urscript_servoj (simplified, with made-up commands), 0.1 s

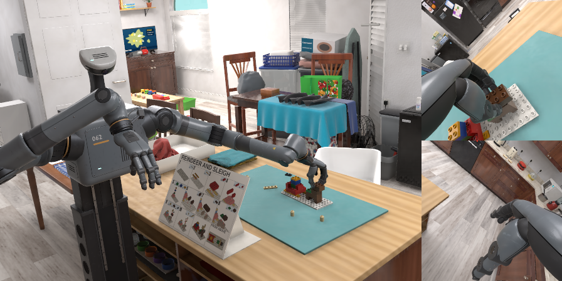R joints 75 67 -39 115 -108 97 -122, 495 -102 409, 0 0 -100, 100 0 0, 96, tips 17 -13 122, 29 106 123, 6 107 125, -18 107 121. L joints 0 64 -1 77 29 -72 77, 450 729 101, 0 0 -100, -17 -99 0, 26, tips 16 -24 123, 25 -66 125, 6 -66 125, -13 -42 57. Torso joints 755. Base. Camera 1529 -655 862, -75 58 -30, 63 77 -8
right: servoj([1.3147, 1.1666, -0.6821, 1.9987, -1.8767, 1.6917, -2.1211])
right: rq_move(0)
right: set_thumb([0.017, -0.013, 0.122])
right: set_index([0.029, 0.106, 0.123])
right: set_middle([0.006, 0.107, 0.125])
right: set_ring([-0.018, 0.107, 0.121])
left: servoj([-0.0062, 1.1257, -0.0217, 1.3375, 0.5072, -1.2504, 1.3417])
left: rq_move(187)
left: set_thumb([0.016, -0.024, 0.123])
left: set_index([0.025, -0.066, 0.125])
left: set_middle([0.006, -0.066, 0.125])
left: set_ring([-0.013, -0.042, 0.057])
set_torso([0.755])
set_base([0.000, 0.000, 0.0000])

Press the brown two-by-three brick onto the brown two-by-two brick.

right: servoj([1.3165, 1.1643, -0.6834, 1.9979, -1.8777, 1.6931, -2.1202])
left: servoj([-0.0023, 1.1203, -0.0270, 1.3263, 0.5031, -1.2412, 1.3425])
left: rq_move(226)
left: set_thumb([0.019, -0.052, 0.114])
left: set_index([0.024, -0.053, 0.121])
left: set_middle([0.006, -0.052, 0.119])
left: set_ring([-0.013, -0.042, 0.058])
